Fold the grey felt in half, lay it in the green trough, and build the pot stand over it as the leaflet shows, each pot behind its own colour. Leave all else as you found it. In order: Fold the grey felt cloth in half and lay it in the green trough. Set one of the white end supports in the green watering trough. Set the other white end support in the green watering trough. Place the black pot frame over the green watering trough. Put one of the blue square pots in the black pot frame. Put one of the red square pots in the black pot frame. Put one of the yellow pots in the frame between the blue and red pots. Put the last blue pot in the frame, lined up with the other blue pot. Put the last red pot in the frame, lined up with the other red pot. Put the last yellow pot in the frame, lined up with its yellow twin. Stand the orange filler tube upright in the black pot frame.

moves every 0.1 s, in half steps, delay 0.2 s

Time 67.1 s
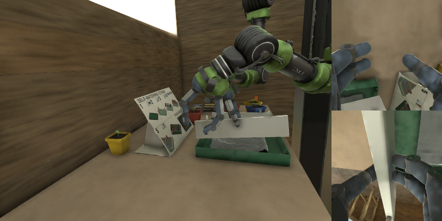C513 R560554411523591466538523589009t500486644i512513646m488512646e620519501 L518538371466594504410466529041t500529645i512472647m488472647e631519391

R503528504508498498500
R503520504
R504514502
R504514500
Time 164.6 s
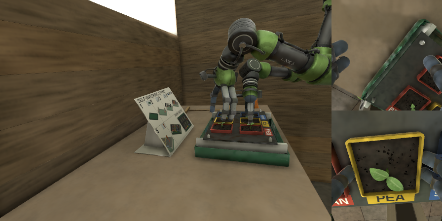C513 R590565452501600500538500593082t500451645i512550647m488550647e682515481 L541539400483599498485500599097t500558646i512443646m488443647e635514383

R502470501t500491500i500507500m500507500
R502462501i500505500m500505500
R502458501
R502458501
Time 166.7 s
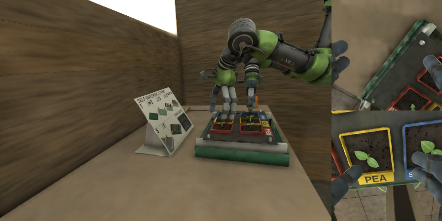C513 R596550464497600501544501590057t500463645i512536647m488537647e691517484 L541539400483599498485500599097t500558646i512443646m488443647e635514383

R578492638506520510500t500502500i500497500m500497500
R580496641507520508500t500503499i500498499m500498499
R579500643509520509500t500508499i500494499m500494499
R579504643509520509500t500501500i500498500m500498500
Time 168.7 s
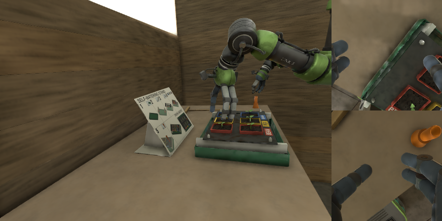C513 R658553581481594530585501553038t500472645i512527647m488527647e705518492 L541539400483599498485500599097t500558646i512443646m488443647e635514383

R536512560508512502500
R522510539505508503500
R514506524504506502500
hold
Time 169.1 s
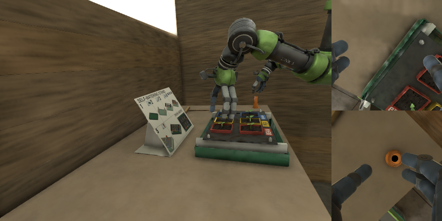C513 R666556596481591536589500545038t500472645i512527647m488527647e705518500 L541539400483599498485500599097t500558646i512443646m488443647e635514383

hold
R502498501
hold
hold
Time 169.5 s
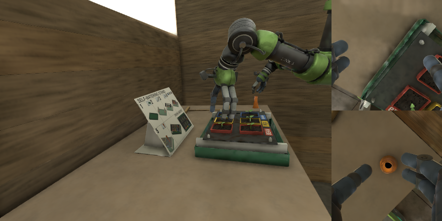C513 R668557600482591538590500543038t500472645i512527647m488527647e705517501 L541539400483599498485500599097t500558646i512443646m488443647e635514383

hold
hold
R502498496
R500498496
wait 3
R503508499
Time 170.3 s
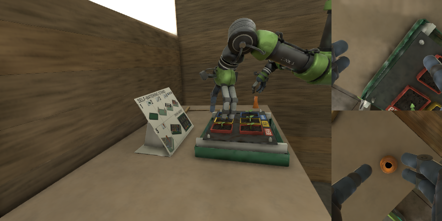C513 R668557600482591538590500543038t500472645i512527647m488527647e705517501 L541539400483599498485500599097t500558646i512443646m488443647e635514383

R503520499
R503538499
R503550499
R502554496
R502550496
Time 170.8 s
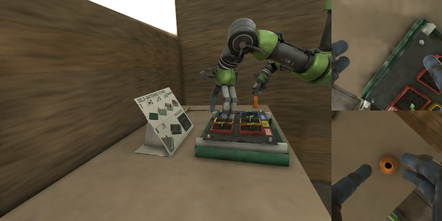C513 R668561600482591538590500543038t500472645i512527647m488527647e705517501 L541539400483599498485500599097t500558646i512443646m488443647e635514383

R501536498
R501522498
R503510499
hold
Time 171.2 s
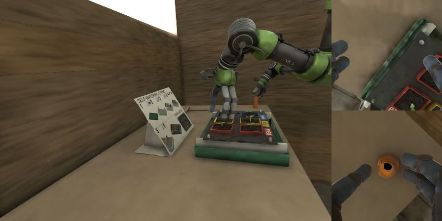C513 R668568599482591538590500543038t500472645i512527647m488527647e705517500 L541539400483599498485500599097t500558646i512443646m488443647e635514383

hold
R501498498
hold
Rt500504500i500495499m500495499 Lt500497500i500505500m500504500
Rt500512500i500487499m500487499 Lt500489500i500512500m500511500
R501496498t500512500i500487500m500487500 Li500512500m500512500
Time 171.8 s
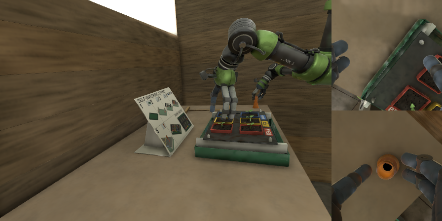C513 R668570600482591538590500543038t500472645i512526647m488527647e705517500 L541539400483599498485500599097t500558646i512444646m488443647e635514383

Rt500503500i500499500m500499500 Lt500489500i500512500m500512500
R501494498t500504499i500497499m500496499 Lt500496500i500505500m500505500
Rt500508497i500493498m500493498 Lt500496500i500505500m500505500
Rt500512496i500489497m500489497 Lt500496500
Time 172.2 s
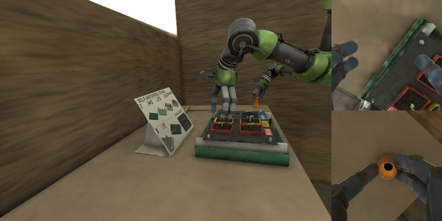C513 R668569599482591538590500543019t500481646i512517647m488518647e705517500 L541539400483599498485500599073t500546646i512457646m488456647e635514383

R501496498 Lt500497500
Lt500498500i500501500
Rm500493498 Lt500497500i500503500m500503500
Lt500493499i500506500m500506500
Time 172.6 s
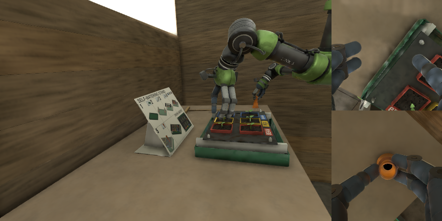C513 R668569599482591538590500543013t500484645i512514646m488514646e705517500 L541539400483599498485500599066t500543646i512460646m488459647e635514383

R501494498 Lt500499500i500499500m500501500
R501490498 Lt500501500i500498500m500499500
R499480497 Lm500497500
R497470494496500503500
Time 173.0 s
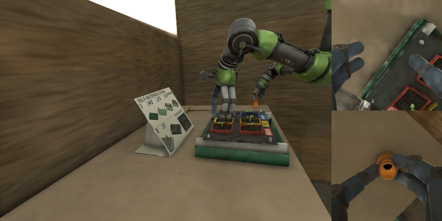C513 R668568599482591538590500543013t500484645i512515646m488514646e705517500 L541539400483599498485500599059t500539646i512462647m488462647e635514383

R487462486488500509500 L504498502502502501500
R478460477480500516500 L507496508502504501500
R465458465470500522500 L515492519506510501500
R454456455463500526500 L522488535512516500500
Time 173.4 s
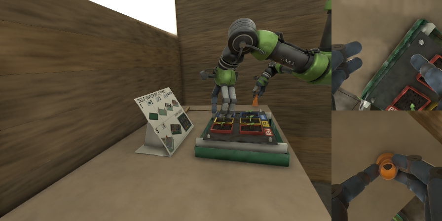C513 R666563597478592533590506543013t500484645i512515646m488514646e705517501 L542538400483598498486499599063t500541646i512460646m488460647e635514383

R442452443455500528500 L532482554516524500500
R435450435451498528500 L541478570521530500500
R429450430446496528500 L552474589525536500500
R428450427445496525500 L561472606530540498500
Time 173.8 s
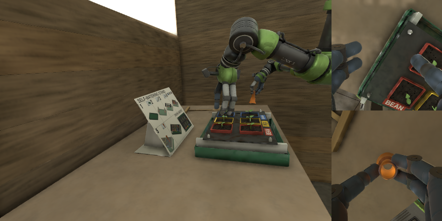C513 R658556590466593514588527539013t500484645i512515646m488514646e705517503 L545536407483598506496493600063t500541646i512460646m488460647e636514384

R426452428444494524500 L569470620536544497500
R425452425443492521500 L573470626537546495500
R424454427441490520500 L574470631539546496500
R424452427442488519500 L573470633540544494500
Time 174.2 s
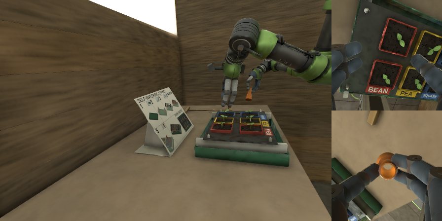C513 R643547575452585479581552527013t500484645i512515646m488514646e702516507 L557531429489595530522473594063t500541646i512460646m488460647e639515386

R424454427441488516500 L575470634541542492500
R425456425442486514500 L573470633540540490500
R424456427441484511500 L573470633540538490500
R424456427441482511500 L573472633541538488500
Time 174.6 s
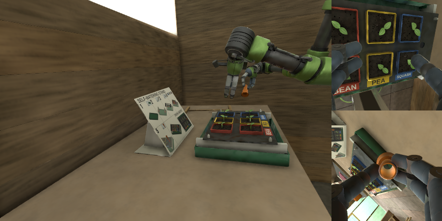C513 R631540563447570453575565514013t500484645i512515646m488514646e700515509 L568527450500587549541455580063t500541646i512460646m488460647e640515389

R424456427442482510500 L572472635541536488500
R424458427443482508500 L572472635542534486500
R427460429446480507500 L570472631540530485500
R431462431447480505500 L569474624536528483500
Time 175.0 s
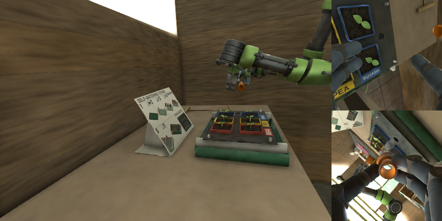C513 R618532550450546427570571497013t500484645i512515646m488514646e695514512 L581522473518573565553436556063t500541646i512460646m488460647e639514393

R439464437454480505500 L562476611533524486500
R445470445460482503500 L552478597528520486500
R458474456469486503500 L543482576523516487500
R467480464476490503500 L534486559517512489500
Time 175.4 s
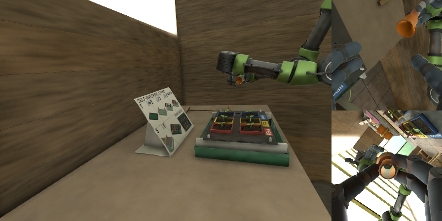C513 R606525539459520411570570484013t500484645i512515646m488514646e689512514 L592517495536556575554422533063t500541646i512460646m488460647e636512401

R479486475483492502500 L523492537512508495500
R488492484 L515494522508504498500
R496494491496498500500
hold
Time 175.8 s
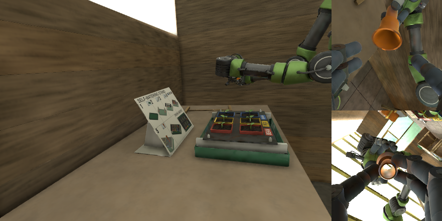C513 R601522533466506406570568479013t500484645i512515646m488514646e684511515 L598515506544546577551417521063t500541646i512460646m488460647e633510407

R500498496
hold
hold
hold
Rm500492496
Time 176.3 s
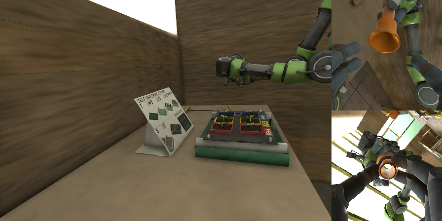C513 R600522533466506406570568479013t500484645i512515646m488514646e684511515 L598515506544546577551416520063t500541646i512460646m488460647e633510407

hold
hold
hold
L500502500501502498500
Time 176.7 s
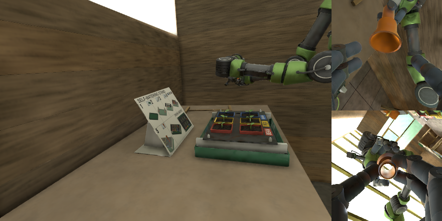C513 R600522533466506406570568479013t500484645i512514646m488514646e684511515 L598515506544546577551417520063t500541646i512460646m488460647e633510407

L499504506501504498500
L496508516501506498500
L497510523501506498500
L500510530501506498500
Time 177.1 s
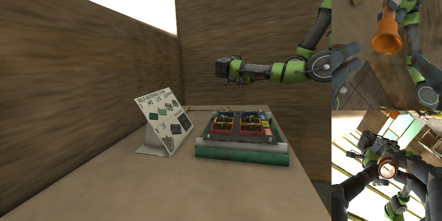C513 R600522533466506406570568479013t500484645i512514646m488514646e684511515 L598515507546545577551416519063t500541646i512460646m488460647e633510408

L502508533
L505508532
L504508530
L504506523
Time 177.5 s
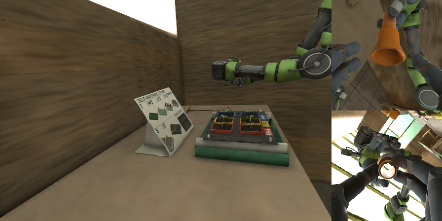C513 R600522533466506406570568479013t500484645i512514646m488514646e684511515 L598517513549544575551415517063t500541646i512460646m488460647e629506413

L503502515
L502500508
hold
hold
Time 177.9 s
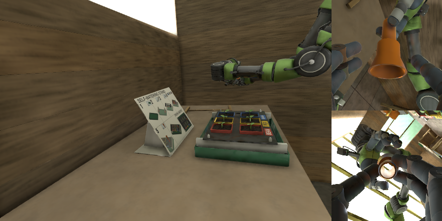C513 R600522533466506406570568479013t500484645i512514646m488514646e684511515 L598518517548544575551415517063t500541646i512460646m488460647e628505415

hold
Lt500496500i500504500m500504500
Rm500493498 Lt500488500i500512500m500512500
Lt500488500i500512500m500512500
Lt500488500i500512500m500512500
Lt500487500i500512500m500513500
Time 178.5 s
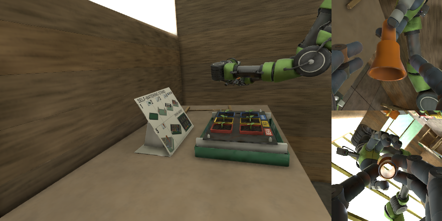C513 R600522533466506406570568479013t500484645i512514646m488514646e684511515 L598518517548544575551416517051t500534646i512466647m488466647e628505415

Lt500497500i500501500m500502500
Lt500495498i500502499m500504498
Lt500493497i500503499m500508497
Lt500490496i500506498m500510497
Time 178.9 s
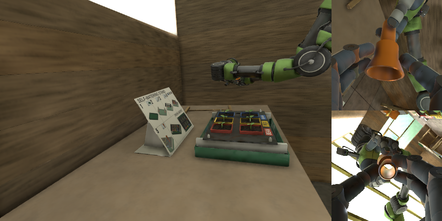C513 R600522533466506406570568479013t500484645i512514646m488514646e684511515 L598518517548544575551416517033t500525646i512477647m488473648e628505415

hold
Lt500491497i500505498m500512497
Li500505499m500513497
Lt500492498
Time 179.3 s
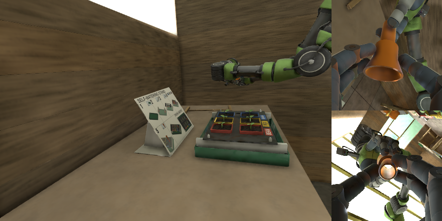C513 R600522533466506406570568479013t500484645i512514646m488514646e684511515 L598518517548545575551416517030t500523645i512479645m488474647e628505415

hold
Rt500506498i500494498m500494498
R503498499t500502499i500498499m500498499
R502498501t500499500i500501500m500501500
R503500504t500498500i500502500m500502500
R502500508t500497500i500503500m500504500
R503502515t500496500i500504500m500504500 L501498494
R504504523t500488500i500513500m500512500 L500498491
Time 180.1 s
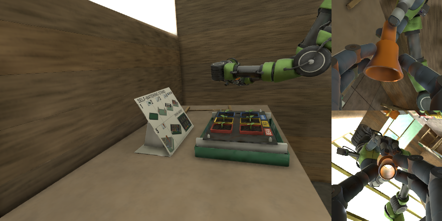C513 R600522533466506406570568479017t500482645i512516646m488516646e684511515 L598518517548544575551416517030t500523645i512479646m488474647e628505415

R505508532i500513500m500512500 L500496484
R507510542t500491500m500510500 L498496478496500498500
R507510549 L499502477488502498500
R508510552 L497510480476502498500
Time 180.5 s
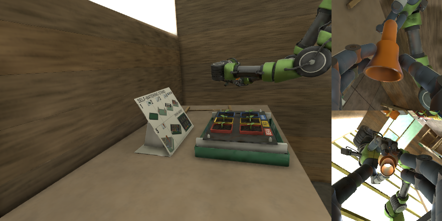C513 R601523538466505406570568478039t500471645i512527646m488527646e682509518 L598518516548544575551416517030t500523645i512479645m488474647e628505415

R506510551 L496518482465502497500
R505512549 L496526482456502497500
R506510544 L496534477447500496500
R506506535 L495538477441496495500
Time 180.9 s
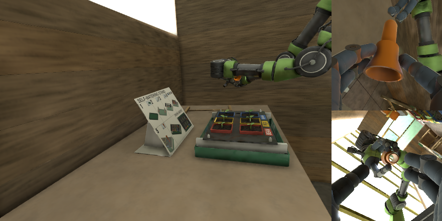C513 R602526548466505406570568478044t500469645i512530646m488530646e678502530 L597521512550556566549419532030t500523645i512479645m488474647e627505414

R505504523 L495540475437492495500
R504502514 L494540474436490497500
R503498506 L494542474436486497500
L494544474437484498500
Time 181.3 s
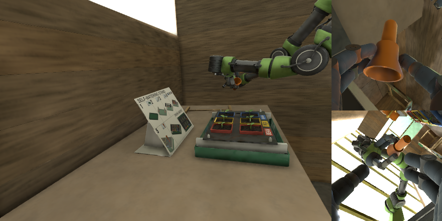C513 R602527554466505406570568478044t500469645i512530646m488530646e675497536 L596528509551572547546431557030t500523645i512479645m488474647e626504416

L494544474437480498500
L495544475439476499500
L495544477441474500500
R502498496 L495544477445472500500
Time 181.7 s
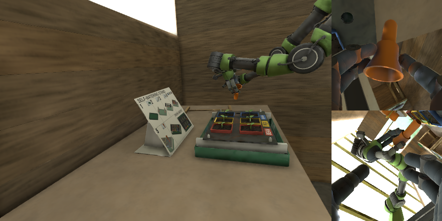C513 R602527554466506406570568479044t500469645i512530646m488530646e675496538 L595536504549584522538457582030t500523645i512479645m488474647e625502419

L495538479453474502500
L496534482460476503500
L499526486469480503500
L499520490476484503500
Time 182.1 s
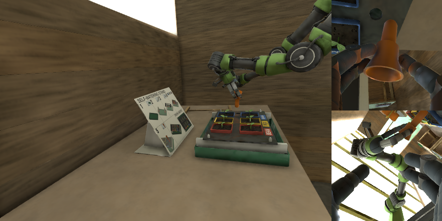C513 R602527555466506406570568479044t500469645i512530646m488530646e674495538 L594544500548588502523485596030t500523645i512479645m488474647e625501421

L499514493485488503500
L500508496492492502500
hold
hold
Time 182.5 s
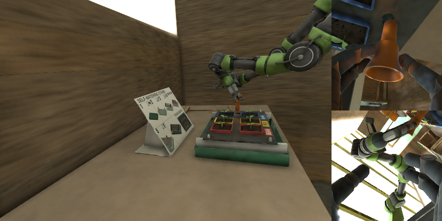C513 R602527555466506406570568479044t500469645i512530646m488530646e674495538 L593548499547588494513500599030t500523645i512479645m488474647e626501423

L502498496
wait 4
R501496494
hold
hold
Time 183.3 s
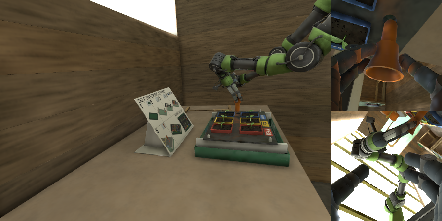C513 R602527555466506406570568479044t500469645i512530646m488530646e674495538 L593548499547588494513500599030t500523645i512479645m488474647e626501422

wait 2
L503502495
L502508492
L502514492
L502518492
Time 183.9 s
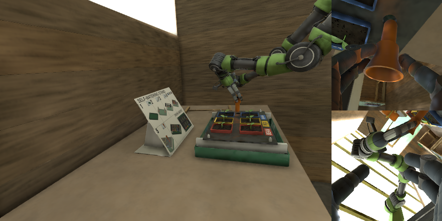C513 R602527554466506406570568479044t500469645i512530646m488530646e675496537 L593548499547588494513500599030t500523645i512479645m488474647e626501422

L503518495t500493498m500513496
L502516496
hold
hold
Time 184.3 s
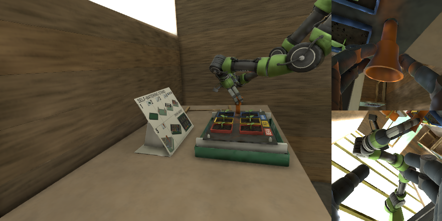C513 R602527554466506406570568479044t500469645i512530646m488530646e675496537 L594551498547588494513500599029t500523645i512480645m488474647e626501422

hold
hold
L502504496t500492499m500510498
L503498495
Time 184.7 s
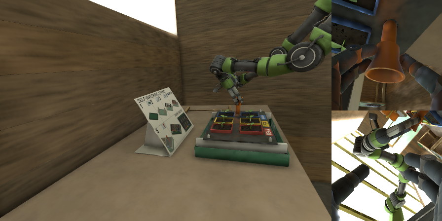C513 R603527554466506406570568479044t500469645i512530646m488530646e674496538 L593551498547588494513500599029t500524645i512481645m488475646e626501422

L503492495
L502486496
L501482498
L501482498
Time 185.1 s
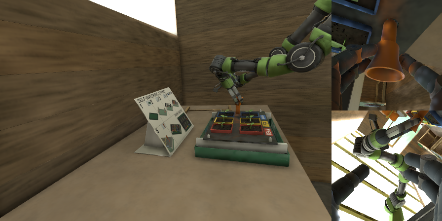C513 R602527554466506406570568479044t500469645i512530646m488530646e674496538 L593551498547588494513500599030t500524645i512480645m488474646e626501422

L504488497
hold
L502496496
hold
